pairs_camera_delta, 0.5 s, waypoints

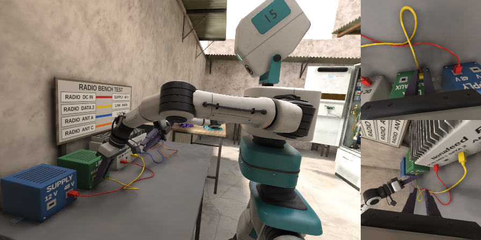R -174 128 867, -52 56 -65, 22 82 54, 26. L -318 228 707, -48 85 22, -24 12 -96, 14. Base. Camera 397, 8 -99 -14

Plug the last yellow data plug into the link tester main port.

R: position x=+0 y=+0 z=+0 | L: position x=+1 y=+0 z=-1 rotation rx=+0.0 ry=-0.1 rz=-0.1 grip=+13 | base forward=+0 left=+0 turn_left=+0.0
